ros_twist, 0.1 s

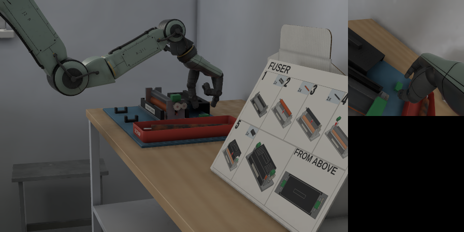R 736 29 78, 0 0 -100, 100 -9 0, 25, tips 19 26 149, 20 87 150, 8 52 89, -13 48 80. Base. Camera -44 -1432 411, 41 89 -22, 91 -42 1

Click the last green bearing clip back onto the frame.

twist: {linear: {x: -0.004, y: 0.002, z: -0.045}, angular: {x: 0.00, y: 0.01, z: 0.05}}
gripper: {position: 0.025}
thumb: {thumb_x: 0.000, thumb_y: 0.000, thumb_z: 0.000}
index: {index_x: 0.000, index_y: 0.000, index_z: 0.000}
middle: {middle_x: 0.000, middle_y: 0.000, middle_z: 0.000}
ring: {ring_x: 0.000, ring_y: 0.000, ring_z: 0.000}
cmd_vel: {linear: {x: 0.000, y: 0.000}, angular: {z: 0.00}}
